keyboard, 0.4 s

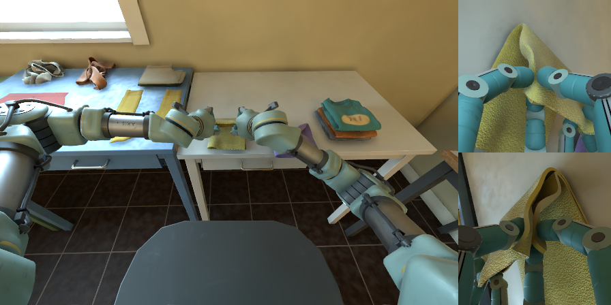R 39 426 510, -25 57 78, 17 82 -55, 6, tips 0 -13 145, 9 5 143, -9 4 144. L -62 424 510, 24 57 79, 16 -82 55, 4, tips 0 11 144, 8 -4 144, -9 -4 144. Base. Head 0 49. Camera 1294, 0 75 66, 100 0 0

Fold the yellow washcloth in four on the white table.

R> d1 f5 s11 x6 L> d1 f5 s10 x4
